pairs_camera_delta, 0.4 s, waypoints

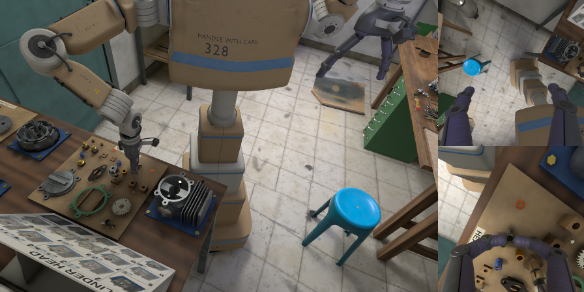R -295 75 942, -11 66 74, 14 75 -65, 11, tips 0 -15 130, 0 13 131. L 306 -167 604, -10 66 74, -99 0 -13, 126, tips 0 75 146, 0 -74 147. Base. Camera 790, 10 -66 -74

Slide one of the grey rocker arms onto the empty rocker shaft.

R: position x=+12 y=-8 z=-25 grip=-11 thumb thumb_x=+0 thumb_y=+9 thumb_z=-4 index index_x=+0 index_y=-13 index_z=-7 | L: position x=+0 y=+0 z=+0 rotation rx=+0.1 ry=+0.0 rz=+0.0
